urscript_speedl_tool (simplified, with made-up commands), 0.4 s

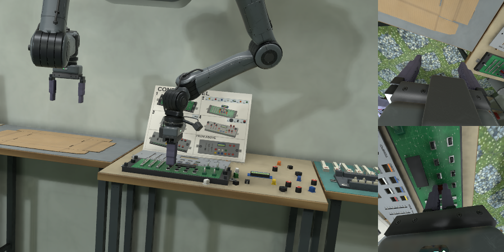R -33 356 1407, 0 100 0, -19 0 -98, 11. L -432 186 1533, 0 100 0, 100 0 -7, 94. Base. Camera 401, 1 16 99, 100 -8 0

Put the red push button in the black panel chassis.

right: speedl(in_tool([0.000, 0.001, 0.015, 0.00, 0.00, 0.00]), a=5)
right: rq_move(254)
left: speedl(in_tool([0.000, 0.000, 0.000, 0.00, 0.00, 0.00]), a=5)
left: rq_move(0)
set_base([0.000, 0.000, 0.000])
